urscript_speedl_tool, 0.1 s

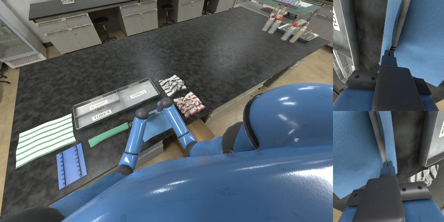R -46 769 473, -20 91 36, -45 -41 79, 2. L -187 768 395, -20 91 36, 46 41 -79, 2. Base. Head -21 59. Camera 1590, 0 86 52, 100 0 0

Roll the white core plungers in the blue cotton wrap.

speedl(in_tool([-0.004, -0.008, -0.009, 0.18, 0.00, 0.00]), a=5) # right
rq_move(218) # right
speedl(in_tool([0.002, 0.007, 0.000, -0.22, 0.01, 0.09]), a=5) # left
rq_move(217) # left
set_base([0.000, 0.000, 0.00])
set_head([0.00, 0.00])
